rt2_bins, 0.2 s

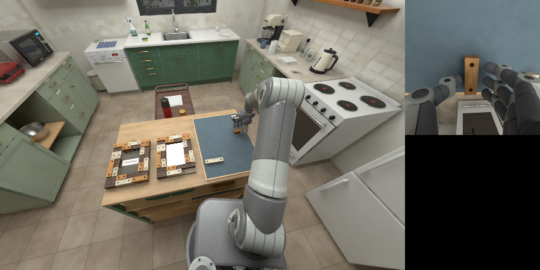R 705 -94 57, 11 3 -99, 96 27 12, 40, tips 0 -33 176, 30 31 178, 0 31 179, -30 31 178. Base. Camera 16 160 814, 63 3 -78, 4 -100 0

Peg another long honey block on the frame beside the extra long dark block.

0 128 128 117 128 128 128 205 128 132 128 128 125 128 128 124 128 128 125 128 128 128 128
